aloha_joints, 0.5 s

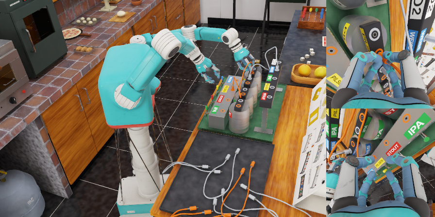R joints 142 38 -116 113 -81 50 127, 448 -45 242, 54 4 -84, -73 51 -45, 36, tips 0 -25 123, 24 0 123, 0 25 123, -25 0 123. L joints 86 36 -61 68 -102 66 61, 659 86 192, 47 -34 -81, 88 26 40, 5, tips 0 14 121, 5 0 116, 0 -4 116, -14 0 121. Torso joints 452. Base. Camera 298 -1492 1138, -7 80 -59, 99 1 -11
[1.497, 0.629, -1.065, 1.192, -1.781, 1.146, 1.059, 0.04, 0.000, 0.014, 0.121, 0.005, 0.000, 0.116, 0.000, -0.004, 0.116, -0.014, 0.000, 0.121, 2.484, 0.660, -2.017, 1.971, -1.418, 0.874, 2.218, 0.29, 0.000, -0.025, 0.123, 0.024, 0.000, 0.123, 0.000, 0.025, 0.123, -0.025, 0.000, 0.123, 0.452, 0.000, 0.000, 0.000]

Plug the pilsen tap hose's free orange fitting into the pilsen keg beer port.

[1.472, 0.610, -1.078, 1.163, -1.784, 1.128, 1.039, 0.00, 0.001, -0.017, 0.094, -0.025, 0.000, 0.084, 0.000, 0.026, 0.084, 0.026, 0.000, 0.078, 2.480, 0.659, -2.017, 1.963, -1.415, 0.874, 2.210, 0.29, 0.000, -0.025, 0.123, 0.025, 0.000, 0.123, 0.000, 0.025, 0.123, -0.025, 0.000, 0.123, 0.451, 0.000, 0.000, 0.000]
